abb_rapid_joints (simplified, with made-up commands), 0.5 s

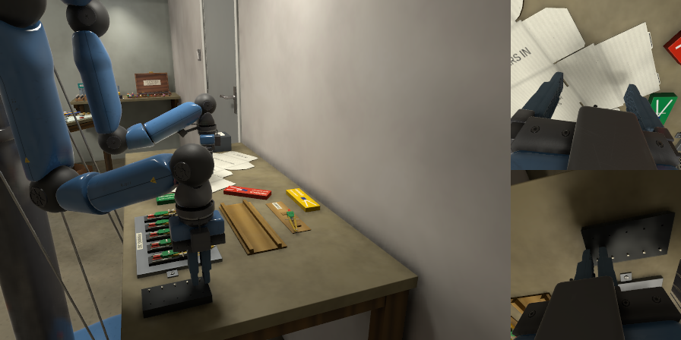R joints 24 -3 113 0 -110 54, 381 -351 37, 0 0 -100, -98 -20 0, 11. L joints 13 -2 116 0 -114 -13, 400 287 57, 0 0 -100, 0 -100 0, 94. Torso joints 686. Base. Camera 420 -941 441, 11 94 -31, 99 -13 -2
T_ROB_R: MoveAbsJ [24.1,-2.8,112.9,-0.2,-110.3,54.2], v10, fine, tool0;
T_ROB_R: g_MoveTo 11.1;
T_ROB_L: MoveAbsJ [12.5,-2.4,116.3,0.0,-113.9,-12.5], v10, fine, tool0;
T_ROB_L: g_MoveTo 94.0;
Set_torso [685.6];
Set_base [0.0,0.0,0.0];

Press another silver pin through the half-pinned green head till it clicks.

T_ROB_R: MoveAbsJ [24.4,-3.1,112.3,0.3,-109.2,54.1], v10, fine, tool0;
T_ROB_R: g_MoveTo 0.1;
